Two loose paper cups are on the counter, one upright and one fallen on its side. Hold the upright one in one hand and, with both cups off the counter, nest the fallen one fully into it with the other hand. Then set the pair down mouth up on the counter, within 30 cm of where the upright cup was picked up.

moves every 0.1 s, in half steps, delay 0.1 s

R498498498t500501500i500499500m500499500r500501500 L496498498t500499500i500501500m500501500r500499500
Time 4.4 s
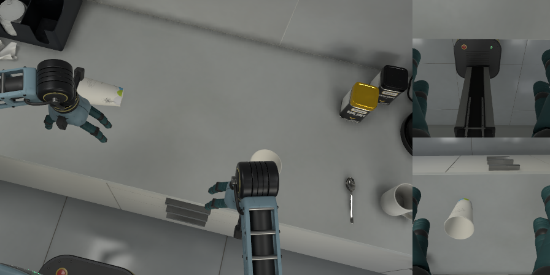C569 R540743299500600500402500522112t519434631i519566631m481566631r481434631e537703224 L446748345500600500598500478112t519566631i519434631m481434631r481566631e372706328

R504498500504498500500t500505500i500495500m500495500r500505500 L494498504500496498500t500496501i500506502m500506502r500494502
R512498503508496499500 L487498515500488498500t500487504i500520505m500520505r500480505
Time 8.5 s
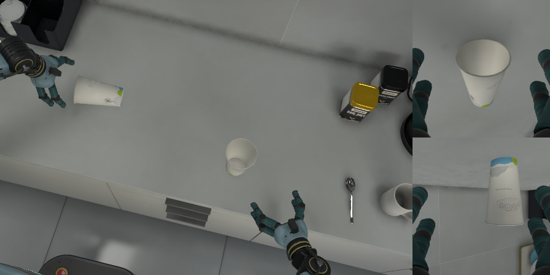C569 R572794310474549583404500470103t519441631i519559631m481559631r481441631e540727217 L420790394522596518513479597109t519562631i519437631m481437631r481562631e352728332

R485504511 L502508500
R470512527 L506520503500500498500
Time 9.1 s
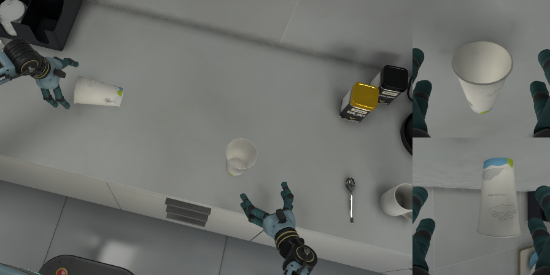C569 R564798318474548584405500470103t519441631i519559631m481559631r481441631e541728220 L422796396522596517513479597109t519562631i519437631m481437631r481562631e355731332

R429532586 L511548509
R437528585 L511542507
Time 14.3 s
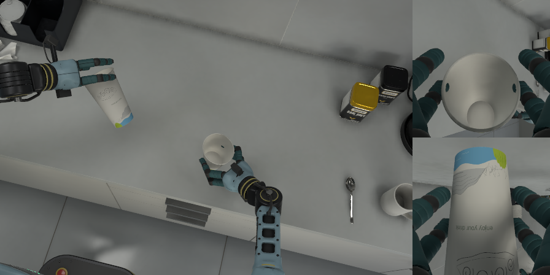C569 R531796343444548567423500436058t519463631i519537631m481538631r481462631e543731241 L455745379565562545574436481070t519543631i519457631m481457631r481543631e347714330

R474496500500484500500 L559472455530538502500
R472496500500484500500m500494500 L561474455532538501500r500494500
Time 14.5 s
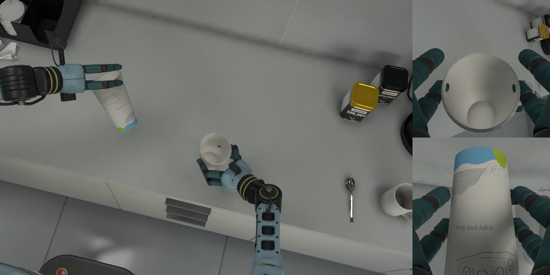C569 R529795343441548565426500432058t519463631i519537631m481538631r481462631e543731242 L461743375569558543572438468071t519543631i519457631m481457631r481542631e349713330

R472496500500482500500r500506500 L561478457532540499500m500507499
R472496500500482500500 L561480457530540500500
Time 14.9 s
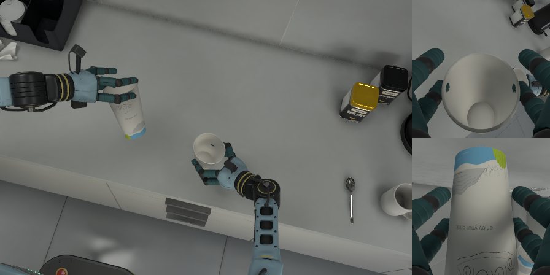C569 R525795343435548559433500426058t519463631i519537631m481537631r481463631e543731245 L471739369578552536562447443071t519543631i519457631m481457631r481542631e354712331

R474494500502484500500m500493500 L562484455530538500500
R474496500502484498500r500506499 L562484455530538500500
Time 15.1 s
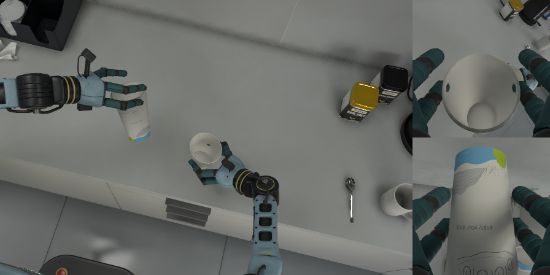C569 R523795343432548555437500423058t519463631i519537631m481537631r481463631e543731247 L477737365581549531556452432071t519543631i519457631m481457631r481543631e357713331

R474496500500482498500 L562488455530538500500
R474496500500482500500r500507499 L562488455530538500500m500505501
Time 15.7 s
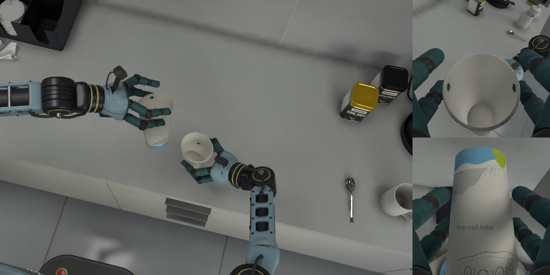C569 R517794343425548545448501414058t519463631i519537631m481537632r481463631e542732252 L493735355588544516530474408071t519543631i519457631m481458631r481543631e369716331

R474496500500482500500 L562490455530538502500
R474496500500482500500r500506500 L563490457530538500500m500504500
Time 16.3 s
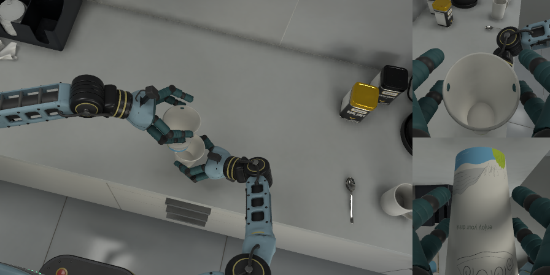C569 R511794343420548535460500408058t519463631i519537631m481537631r481463631e541732256 L508733345590543498500496400071t519543631i519457631m481458631r481543631e385722327

L500498496
Lr500496500
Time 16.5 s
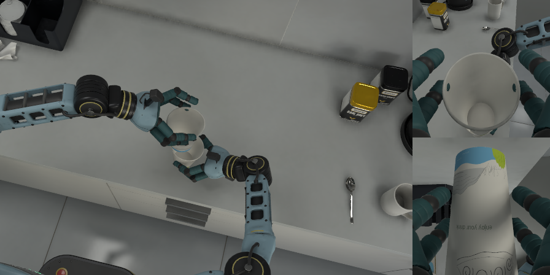C569 R511793343419548534461500408058t519463631i519537631m481536631r481463631e540732257 L510732344590543497497499400071t519543631i519457631m481457631r481543631e387722326

Lm500503500r500496500
Lm500503499r500496499
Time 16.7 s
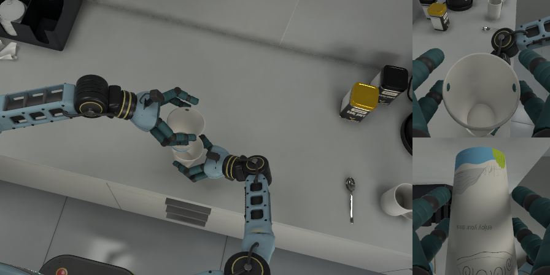C569 R511793343419548534462500408058t519463631i519537631m481536631r481463631e540732257 L510732344590543497496500400071t519543631i519457631m481457631r481543631e387722326

hold
L496498496
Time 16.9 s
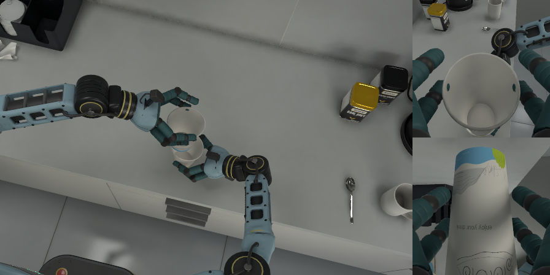C569 R511793343419548534462500408058t519463631i519537631m481536631r481463631e540732257 L510732344590543497496500400071t519543631i519457631m481457631r481543631e387722326

hold
L500506494m500504500
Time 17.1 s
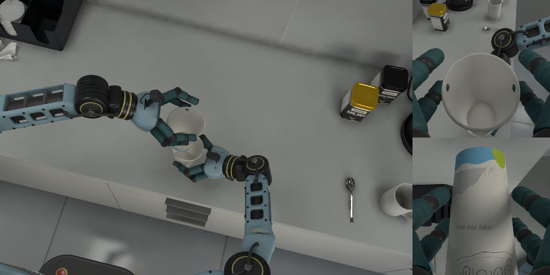C569 R511793343419548534461500408058t519463631i519537631m481536631r481463631e540732257 L510732344590543497496500400071t519543631i519457631m481457631r481543631e387722326

Rm500495500 L507518491504500500500
L513540487506500500500r500497500
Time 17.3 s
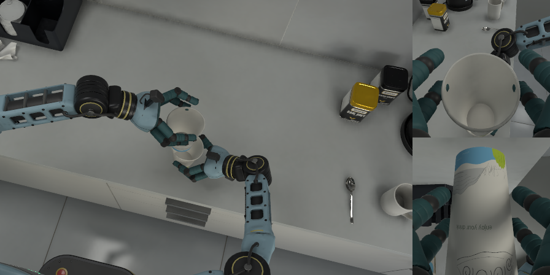C569 R511793343419548534461500408058t519463631i519537631m481536631r481463631e540732257 L510732344590543497496500400071t519543631i519457631m481457630r481543631e387722326

L515564487506500498500m500504501
L509584489506500498500
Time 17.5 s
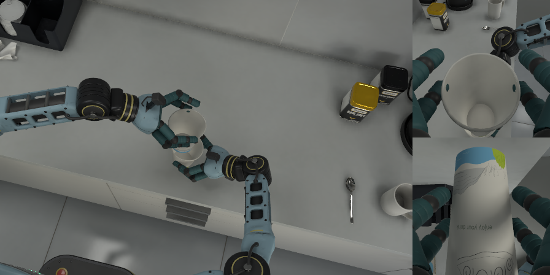C569 R511793343419548534461500408058t519463631i519537631m481537631r481463631e540732257 L511735343590543497496501400071t519543631i519457631m481457630r481543631e388723326

L502594496r500497501
R496498498 L494598498
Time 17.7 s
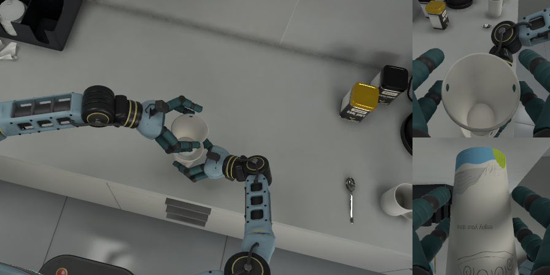C569 R511793343419548534461500408058t519463631i519537631m481537631r481464631e540732257 L513741342590543498496503400071t519543631i519457631m481457631r481543630e388726326

L490596501
L490588499
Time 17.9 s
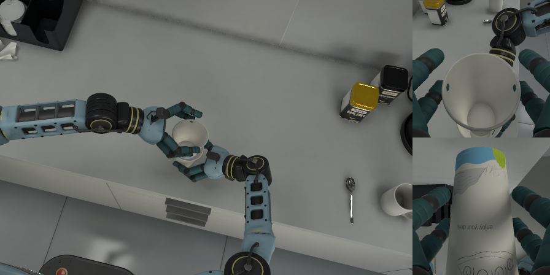C569 R511793343419548534461500408058t519463631i519537631m481537631r481464631e540732257 L513749342591542498496504400071t519543631i519457631m481457631r481544631e388730326

L492576499
L494558498
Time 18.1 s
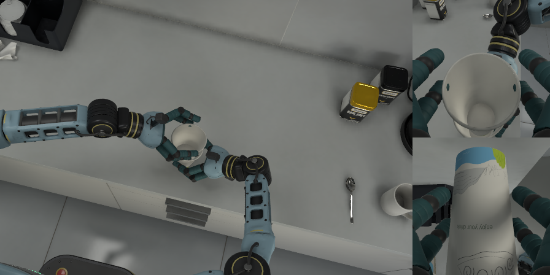C569 R511793343419548534461500408058t519463631i519537631m481537631r481464631e540732257 L512757342591542498496504400071t519543631i519457631m481457631r481544631e387735326

L494540498r500496500
L494524498
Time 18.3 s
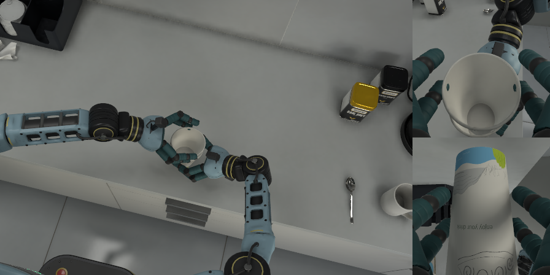C569 R511793343419548534461500408058t519463631i519537631m481537631r481464631e540732257 L512763343591542498496504400071t519543631i519457631m481457631r481544631e387738325

Rr500505499
hold
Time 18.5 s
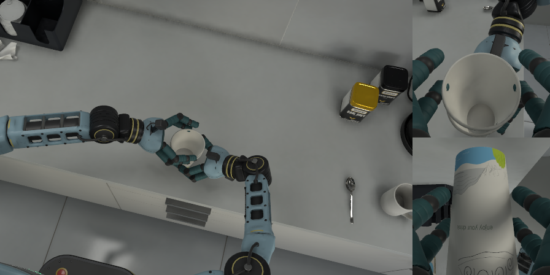C569 R511793343419548534461500408058t519463631i519537631m481537631r481464631e540732257 L512765343591542498496504400071t519543631i519457631m481457631r481544631e387739325

hold
hold
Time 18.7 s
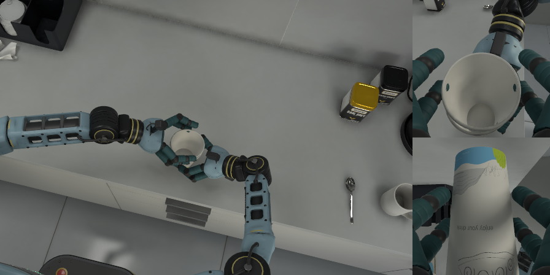C569 R511793343419548534461500408058t519463631i519537631m481537631r481463631e540732257 L512766343591542498496504400071t519543631i519457631m481457631r481544631e387740325

Lm500504500
Lr500495500
hold
L496496496
hold
Rr500505500
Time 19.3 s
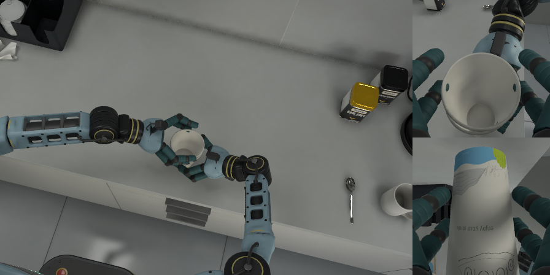C569 R511793343419548534461500408058t519463631i519537631m481537631r481463631e540732257 L512766343591542498496504400071t519543631i519457631m481457631r481543631e387740325

hold
hold
hold
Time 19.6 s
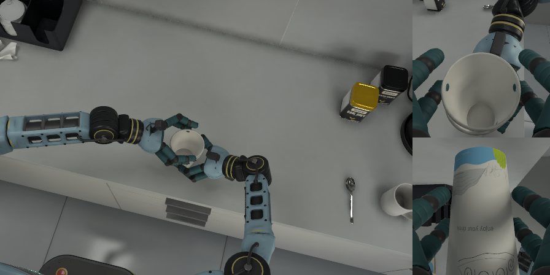C569 R511793343419548534461500408058t519463631i519537631m481537631r481463631e540732257 L512766343591542498496504400071t519543631i519457631m481457631r481543631e387739325

Lm500493501r500507501
Rr500506500 Lm500498502r500502502
Rm500494499 Lm500500502r500500502
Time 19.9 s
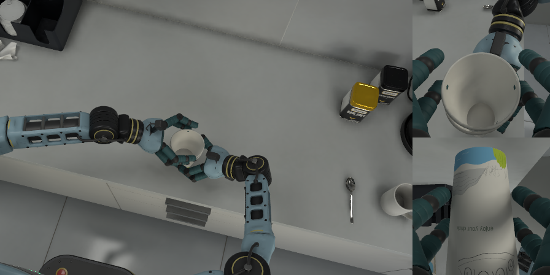C569 R511793343419548534461500408058t519463631i519537631m481537631r481463631e540732257 L512766343591542498496504400071t519543631i519457631m481454632r481546632e387739325

Lt500499500i500501500m500497501r500503501
Lm500494500r500506500
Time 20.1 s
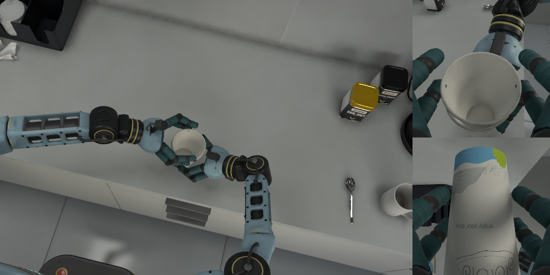C569 R511793343419548534461500408058t519463631i519537631m481537631r481462631e540732257 L512766343591542498496504400071t519543631i519457631m481454633r481546633e387739325

Lm500492500r500508500
Lm500493500r500507500
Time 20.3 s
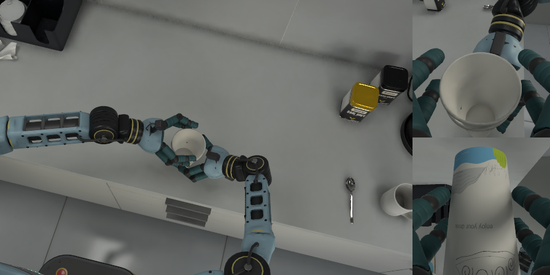C569 R511793343419548534461500408058t519463631i519537631m481538631r481462631e540732257 L512766343591542498496504400070t519543631i519457631m481451633r481549633e387739325

Lm500493500r500506500
Lm500493499r500506499
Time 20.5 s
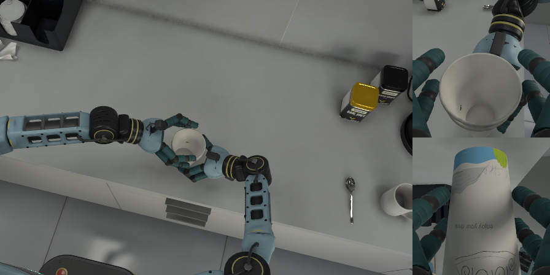C569 R511793343419548534461500408058t519463631i519537631m481538631r481462631e540732257 L512766343591542498496504400069t519543631i519457631m481446633r481554633e387739325

Rr500508499 Lm500493499r500506499
Rm500492499 Lm500493499r500506499
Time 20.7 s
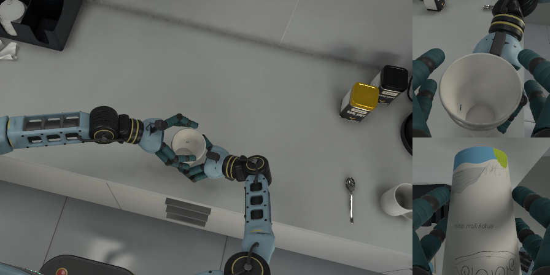C569 R511793343419548534461500408058t519463631i519537631m481539631r481462631e540732257 L512766343591542498496504400069t519543631i519457631m481442633r481557633e387739325

Rm500491499r500509499 Lm500494499r500505499
Lm500495499r500505499
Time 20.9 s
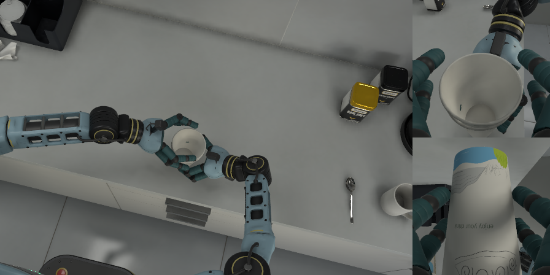C569 R511793343419548534461500408058t519463631i519537631m481539631r481462631e540732257 L512766343591542498496504400069t519543631i519457631m481438632r481560632e387739325

Rm500490500 Lr500505499
Rr500510499 L494500497
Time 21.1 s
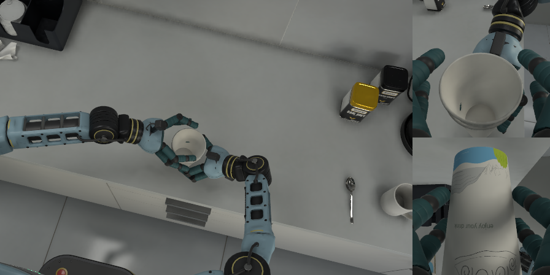C569 R511793343419548534461500408058t519463631i519537631m481539631r481462631e540732257 L512766343591542498496504400069t519543631i519457631m481435632r481563632e387739325

L490504499
L484510499
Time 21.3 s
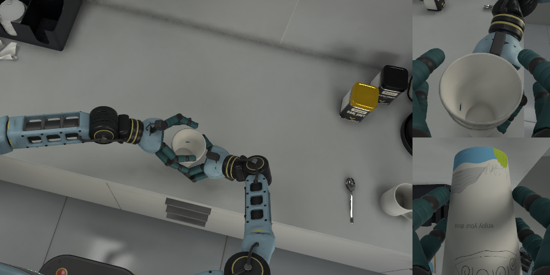C569 R511793343419548534461500408058t519463631i519537631m481539631r481462631e540732257 L511766343591542498496504400069t519543631i519457631m481434631r481566631e387739325

Rm500489499r500511499 L476516500
L474522500
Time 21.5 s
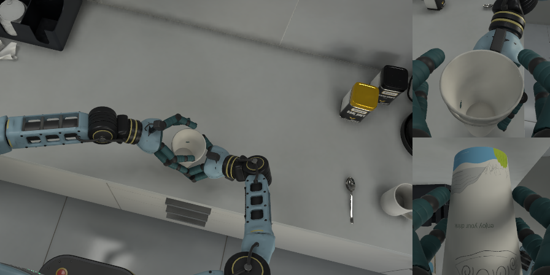C569 R511793343419548534461500408058t519463631i519537631m481539631r481462631e540732257 L510767343591542498496504400069t519543631i519457631m481433631r481566631e386740326

Rm500488499 L478528502
L484528499
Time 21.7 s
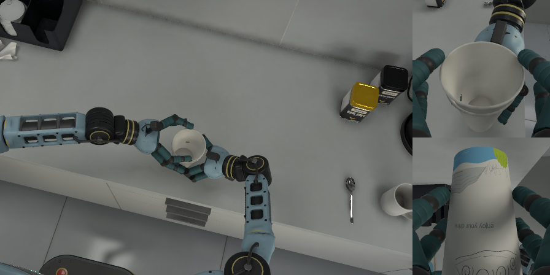C569 R511793343419548534461500408058t519463631i519537631m481539631r481462631e540732257 L509768343591542498497504400069t519543631i519457631m481433631r481567631e384741326

Rr500512499 L490526499
Rm500487499 L494520498
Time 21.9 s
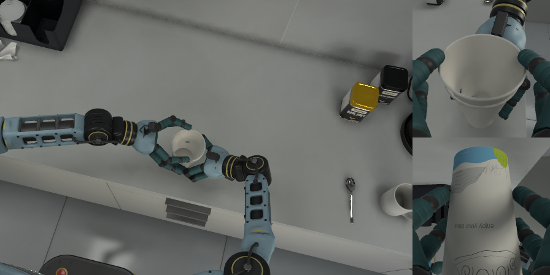C569 R511794343419548534461500408058t519463631i519537631m481539631r481462631e540732257 L507771343591542498496504400069t519543631i519457631m481433631r481567631e383742326

L496516498t500501500
Ri500499500m500486499r500513499 L496510498i500500499
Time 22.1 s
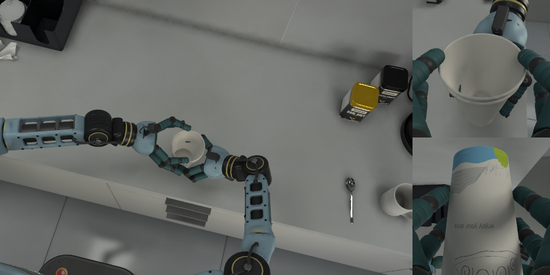C569 R511794343419548534461500408059t519463631i519538631m481539631r481461631e540732257 L507773343591542498496504400069t519543631i519457631m481433631r481567631e383743326

Lt500501499i500499499
Rt500503500i500495500m500492499r500508499
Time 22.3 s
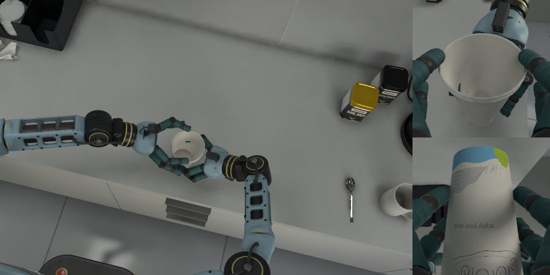C569 R511794343419548534462500408059t519463631i519538631m481539631r481461631e540732257 L507774343591542498496504400069t519543631i519457631m481433631r481567631e383744326

Rt500506500i500491500m500490499r500510499
Rm500491499r500509499 Lt499500500
Ri500493499 Lt499499501
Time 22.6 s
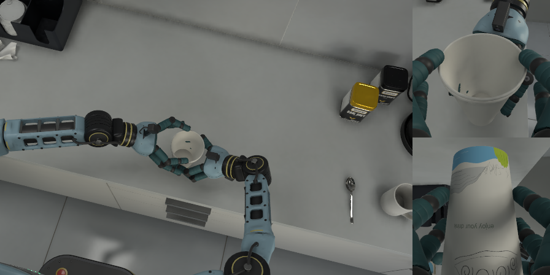C569 R511794343419548534462500408056t519464631i519536631m481539631r481461631e540732257 L507774343591542498496504400070t519543630i519457630m481433631r481567631e383744326

R498498498t500504499i500494499m500492499r500508499 L496498496t500500501i500500501
R498510496500500496500t500503500i500495500m500493500r500507500 L494486497t501500500i500500501
R498524496497500492500i500496500r500506500e495496516 L486472497t500502499i500499500
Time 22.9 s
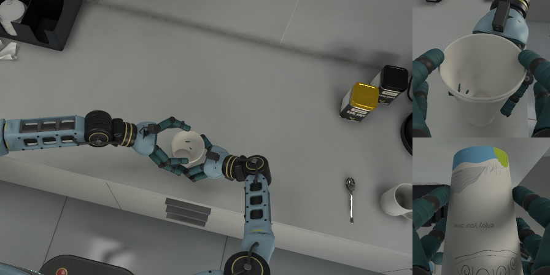C569 R511794343419548534462500408056t519464631i519536631m481540631r481461631e540732257 L507774343591542498496504400070t518543631i519457631m481433631r481567631e383744326

R498540496495500488500t500502500m500494500e494500523 L472454498t500504499i500497499
R496548498493500487500e492504525 L456444500t500521500i500478500
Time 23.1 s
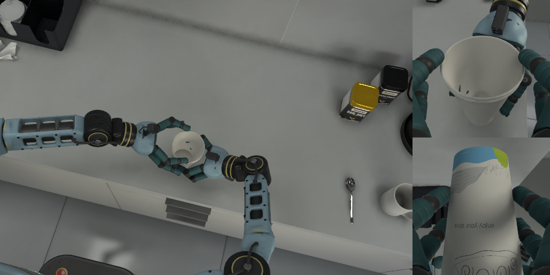C569 R511795343420550534462501408057t519464631i519537631m481540631r481461631e540732258 L507772343591542498496504400071t519543631i519457631m481433631r481567631e382743326

R498548498t500503499i500494499m500492499r500508499 L438448499t500521501i500478500e440462525
R496540498t500504499m500491499r500509499 L426456500
